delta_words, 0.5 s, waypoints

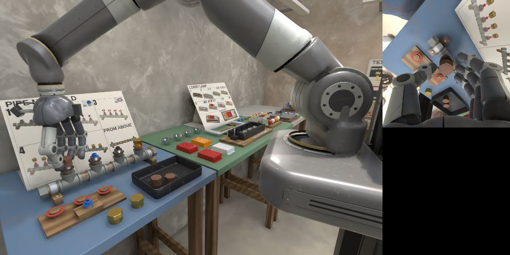R -365 233 521, 0 100 0, -10 0 99, 45, tips 0 -35 176, 30 32 178, 0 33 178, -30 33 178. Base. Camera 1199, 0 27 96, 100 1 0

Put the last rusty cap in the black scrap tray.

R right 0 cw 62 close 8t500505500i500496500m500495500r500494500 B500500500
